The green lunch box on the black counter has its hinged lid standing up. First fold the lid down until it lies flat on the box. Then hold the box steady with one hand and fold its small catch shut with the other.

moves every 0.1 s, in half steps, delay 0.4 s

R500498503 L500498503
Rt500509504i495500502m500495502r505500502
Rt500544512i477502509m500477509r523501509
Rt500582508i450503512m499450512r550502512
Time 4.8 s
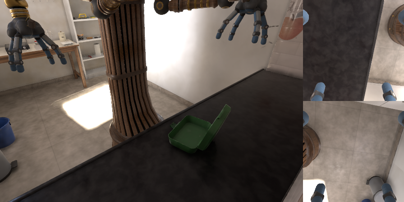C530 R376555421511598482401510493195t500390679i609500679m500609679r391500679e471484437 L605538456487598486401487500195t500610679i610500679m500390679r390500679e619497567

Rt500606487i440504509m499440509r560503509
Rt500589472i446504502m499446502r554503502
Rt500550476i469502499m500469499r531502499
Ri491501499m500491500r509501499
Rt500506495i499500499m500499499r501500499
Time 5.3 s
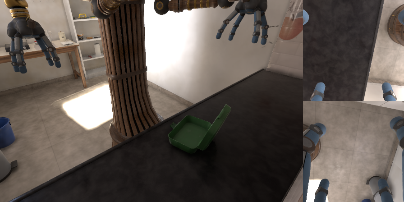C530 R376555421511598482401510493131t500436691i587502688m500587688r413501688e471484437 L605538456487598486401487500195t500610679i610500679m500390679r390500679e619497567

Rt500495503i494498490m500494490r506498490
Rt500489508i491496469m501490469r509497469
Rt500484511i498496449m501498449r502497449
Rt500481512i506497456m501501457r494498456
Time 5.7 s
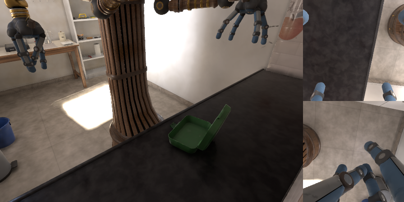C530 R376555421511598482401510493000t500523665i538505690m499538691r462504690e471484437 L605538456487598486401487500195t500610679i610500679m500390679r390500679e619497567

Rt500482511i505499476m501499471r495499476
Ri506499496m500504489r494500496
Rt500497501i503500497m500504494r497500497
Ri503500497r497500497 Lt500499500i499500500m500501500r501500500
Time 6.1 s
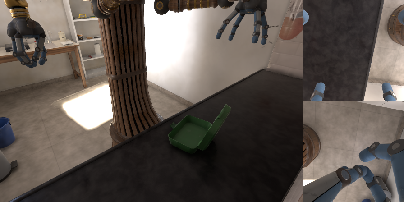C530 R376555421511598482401510493000t500519668i525501658m499534666r475501658e471484437 L605538456487598486401487500195t500610679i610500679m500390679r390500679e619497567

R508504504499494498500 Lt500495500i495500500m500505500r505500500
R522510505496486498500 Li495500500m500505500r505500500
R544520505493474498500 L499502498497500500500t500496500i495500500m500505500r505500500
R563530507491464495500 L499506490494500500500t500497500i496500500m500504500r504500500
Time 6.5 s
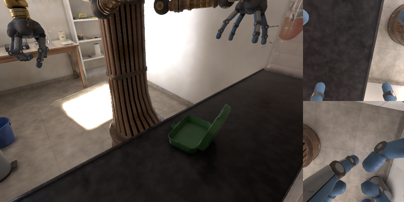C530 R376555421511598482401510493013t500501678i533500635m500533633r467500635e471484437 L605538456487598486401487500195t500610679i610500679m500390679r390500679e619497567

R577536508488456495500 L499510480490502498500t500497500i497500500m500503500r503500500
R587542508485450494500e551504530 L496514470486502496500i501500500m500499500r499500500
R591544509482446494500e553506532 L493520461483502496500t500496502i491500502m500509502r509500502
R591544509481446495500e554516533 L493524454481502495500t500499500i499500500m500501500r501500500
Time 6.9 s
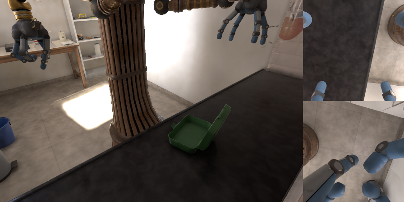C530 R383558422515597480403511478015t500500679i534500632m500534632r466500632e476485440 L605539455487598484401487500188t500604679i603500679m500397679r397500679e619498567

R590546508480448498500e558520538 L492526447479502494500t500496501i492500502m500508502r508500502
R592546507479450500500 L492528444479504494500t500489501i485500502m500515502r515500502
R593546508476450499500 L492528441479504494500t500502499i503500499m500497499r497500499
R591546509476450499500e546500542 L492528441479502494500
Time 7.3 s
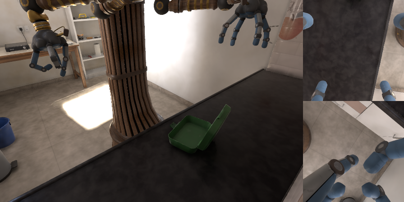C530 R400567423525594477416510446015t500500679i534500632m500534632r466500632e484486444 L604542448489597476401489502182t500601679i601500680m500399680r399500680e619501566

R590544508474450501500e542482543 L491528442479502494500
R590542508474452501500e551506548 L491528442481504493500
R590544508474452503500e556530555 L491530440484504493500
R592546507473452505500 L491530440484504493500
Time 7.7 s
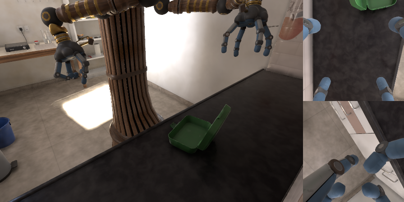C530 R422577424535590474444498417015t500500679i534500632m500534632r466500632e497491453 L603548435492593463400494506164t500594680i590500681m500410681r410500681e617507563

R592548507471454506500 L492530441484504493500e480526470
R593546508471456506500 L492528441485502494500e477522467
R593544508471456506500 L492526441485502494500e475522464
R592546507470456507500 L491528440486504493500
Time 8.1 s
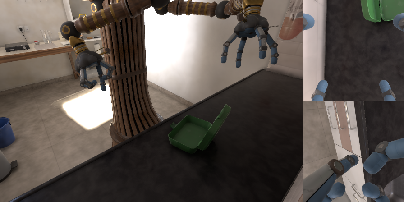C530 R445589425545585472483477404015t500500679i534500632m500534632r466500632e510495467 L601556419495587451400500510181t500601679i600500679m500400679r400500679e613515556

R592546507468456509500 L491528440488504492500
R592546507468456509500e538552588 L491528440489504493500
R592546507468458509500e532544588 L491528442491502495500
R592546507469458510500e527548592 L491526445492502494500
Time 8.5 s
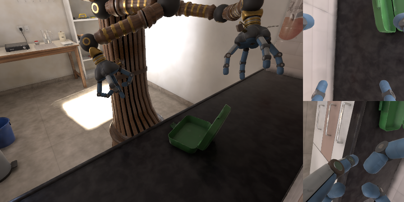C530 R464598426550581470513459410015t500500679i534500632m500534632r466500632e519503479 L600562407497582443401505512181t500601679i600500679m500400679r400500679e610518551

R586542506471462512500e521566603 L493520451492502494500
R575536505474466509500e513570593 L495516460493502495500
R558526504480474507500e506548566 L497510471
R538520502484484506500e502526543 L496508480497502497500
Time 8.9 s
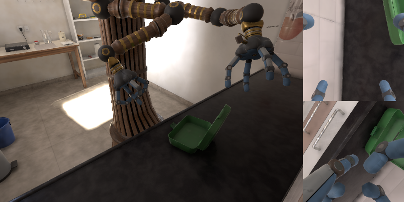C530 R485608427555578469544442432015t500500679i534500632m500534632r466500632e528514499 L599568393498578437402510515181t500601679i600500679m500400679r400500679e603522542

R523512502491490502500 L495504488
hold
hold
L497498503
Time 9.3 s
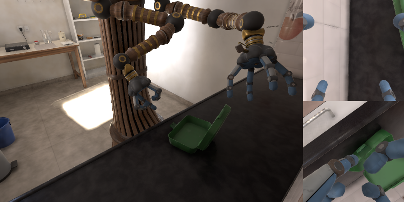C530 R502616428557576469564435458015t500500679i534500632m500534632r466500632e531526518 L598572384500576435402513516181t500601679i600500679m500400679r400500679e596523534

hold
hold
hold
R496498501 L494496502
hold
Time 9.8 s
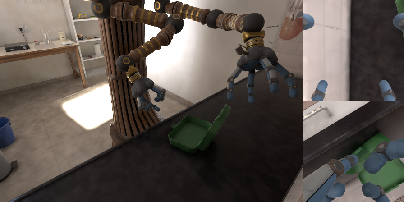C530 R505618428557576469566435463015t500500679i534500632m500534632r466500632e531528521 L598573382500575434402514517181t500601679i600500679m500400679r400500679e595523533

hold
R498498501 L498500501
L505514496i502500500m500498500r498500500
L511532488
L517548480
L522556476499498498500
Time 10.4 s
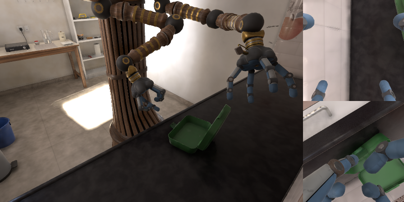C530 R504618428558576469566435463015t500500679i534500632m500534632r466500632e531528521 L597573382500575434402514517181t500601679i600500679m500400679r400500679e595523533

L518556477
L511552483
L505546491
L499540498
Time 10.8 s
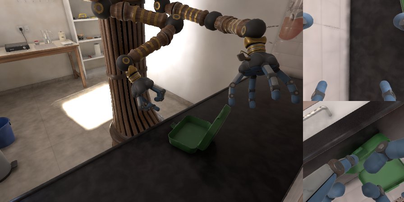C530 R504618428557576469566435463015t500500679i534500632m500534632r466500632e531528521 L600580379500575434402514517184t500601679i602500679m500398679r398500679e591526530

L489528509
L479514518t500499500i498500500m500502500r502500500e513508510
L468492521500504497500t500496501i495500501m500505501r505500501e524500519
L461474522500506497500t500497500i499500500m500501500r501500500
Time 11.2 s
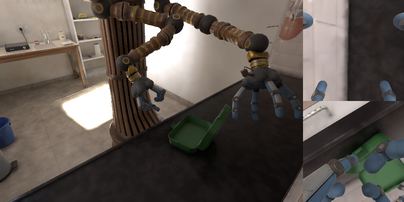C530 R504618428557576469566435463015t500500679i534500632m500534632r466500632e531528521 L603592374500575434402514516184t500601679i602500679m500398679r398500679e581530523

L447472524500510497500t500498501i497500501m500503501r503500501
L434480521500512497500t500492501i487500502m500513502r513500502
L425488513502514496500t500485502i475500503m500525503r524500503
L419494503502516496500t500483501i475500502m500525502r525500502e487502490
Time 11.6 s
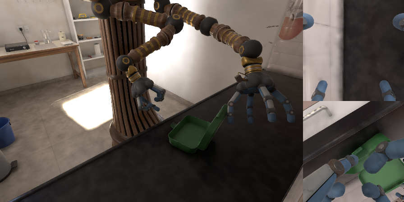C530 R505618428558576469566435463015t500500679i534500632m500534632r466500632e531528521 L600596376500575434403516517180t500599679i600500679m500400679r400500679e585532527

L415504495502518496500t500483500i475500499m500525499r525500499e476500478
L416510490500518494500t500487499i483500498m500517498r517500498e470502473
R503504497 L419516487500518494500t500513498i520500497m500480497r480500497e463508471
R510512494 L420522489499518496500t500505498i514500498m500486498r486500498e463510471
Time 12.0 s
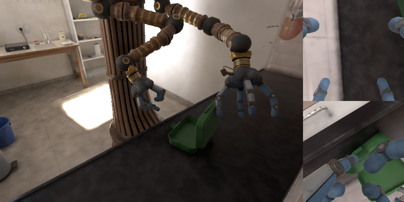C530 R504618428558576469566435463015t500500679i534500632m500534632r466500632e531528521 L586592380497575434405518525157t500590681i587500682m500413682r413500682e590533531

R515518490 L424532488499516496500t500508499i516500498m500484498r484500498e458516472
R520522486 L430538485500516494500e450518471
R523526484 L442546486500516494500t500506500i507500500m500493500r494500500e448520473
R526528484 L457548489499516496500r496500500
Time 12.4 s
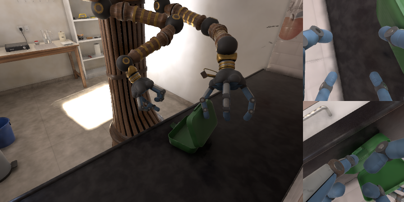C530 R505618428557576469566435463015t500500679i534500632m500534632r466500632e531528521 L568594378492576436410522538126t500577680i568500681m500432681r431500681e585533527

R524526485 L472544495499512498500i503500500m500497500
R521522488 L484536503499506498500
R514516491 L489528509
R509510495e499504496 L489518509
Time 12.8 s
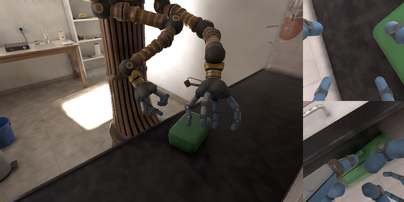C530 R510625424558576469566435463015t500500679i534500632m500534632r466500632e530531520 L552605374486577437417526550152t500586679i586500679m500414679r415500679e575538521

R506506498e500498494 L491516508
hold
L497512503t500507500
Lt500508500
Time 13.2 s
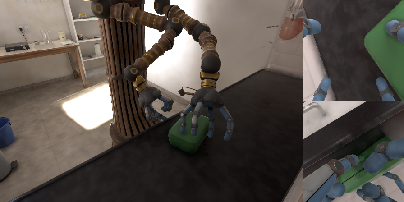C530 R514629421558576469566435463015t500500679i534500632m500534632r466500632e530532520 L549611374484576437420526553153t500586679i587500679m500413679r413500679e572541521

R500500500 Lt500509500
R510508494 Lt500510499
R521516488 L495512504t500511499
R524516482 L494512505t500512499
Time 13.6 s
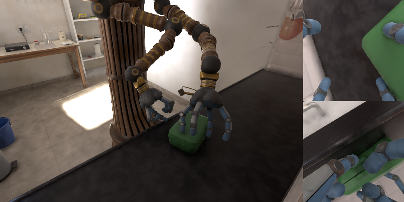C530 R515630421558576469566435463015t500500679i534500632m500534632r466500632e530532519 L548611375482576438419525553150t500582679i587500679m500413679r413500679e572542521

R524510482e499500493 L492512506t500512499
R520498486497500500500e501492492 Lt500513499
R515486490497500497500 L491514505t500514499
R509478495496500495500
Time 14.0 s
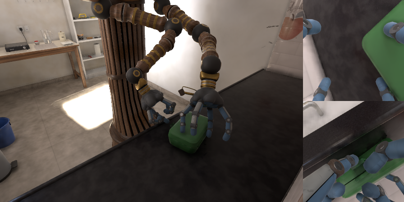C530 R518632419558576469566435463015t500500679i534500632m500534632r466500632e529534519 L548611374482576438419525553150t500583679i587500679m500413679r413500679e573542521

R503474497496500493500 L491514505499502493500t500514499
R503474497495500491500 Lt500514498
R505476493494500490500 Lt500514498
R509480492495500491500 Lt500514498
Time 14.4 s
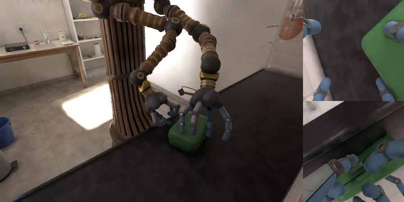C530 R523631416559574468565433464015t500499679i534500632m500534632r466500632e530532518 L548611375482576438419524553152t500584679i587500679m500413679r413500679e573542521

R511484491496500493500e500490487 L494516505
R512490490e500490487 L492516506
R514494488 L491516508
R517496489499500498500 L489518509
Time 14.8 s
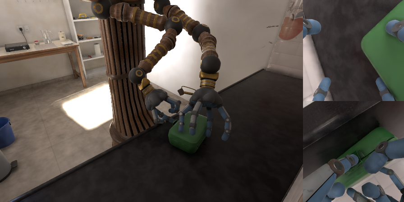C530 R524627415563570465562429467015t500499679i534500632m500534632r466500632e530531518 L547611375482576438419524554155t500587679i587500679m500413679r413500679e573542521

R521496485t500503498 Lt500511499
R523498481t500505498 L491520508t500510499r498505500
R523500481 L488520507t500500501i497500500m500503500r502506500
R520502483t500507497 Lt500494500i492500500m500508500r507508500
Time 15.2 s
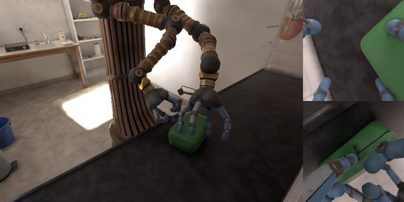C530 R526624413564568465559427467017t500497680i534500632m500534632r466500632e530529517 L547611375482576438419524554156t500589679i587500679m500413679r414498679e573542521

R517502486 Lt500491500i488500500m500512500r511510500
Rt500507496 L491520508t500495500i492500500m500508500r507512501
Lt500500501i499500500m500501500r502514501
R512500493 L493516504t500503501i505500500m500495500r497514501
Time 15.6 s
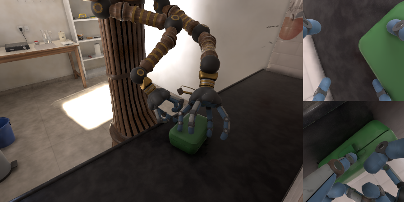C530 R527624412564568465560427467019t500496681i534500632m500534632r466500632e530529517 L546611376481576438420525555155t500588679i587500679m500413679r415490679e573542522

R504502499t500507496 L500510497t500504501i506500500m500494500r497514501
R494504505t500508495 L509502492t500505500i505500500m500495500r496514501
R485504513t500508495e498504494 L512494490i504500500m500496500
R476500518e499504498 L515486490r497506500
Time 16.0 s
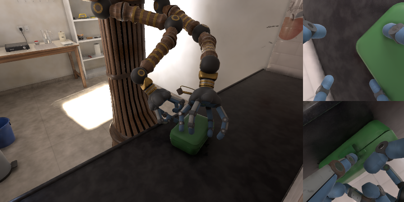C530 R528624412564568465560427467018t500497680i534500632m500534632r466500632e530529516 L546611376481576438421526556138t500580679i577500679m500423679r420486678e573542522

R470496523t500498501e497508500 L512470495i502500500m500498500
R462492527t500495503e497506497 L510452502t500502500i503500499m500497499r497500499
R454484526 L507440512e524470506
R466486515 L503458513i502500500m500498500
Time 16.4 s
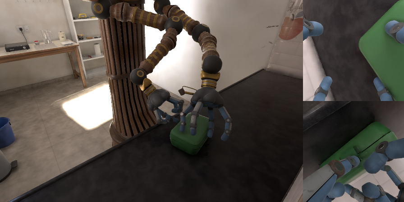C530 R527625413565567464559426468011t500504676i534500632m500534632r466500632e530530517 L548611374482577439421525556149t500586679i583500679m500417679r417498680e572541521

Rt500499501 L502484509
R500500500
L498500501
R498498501 L497498503
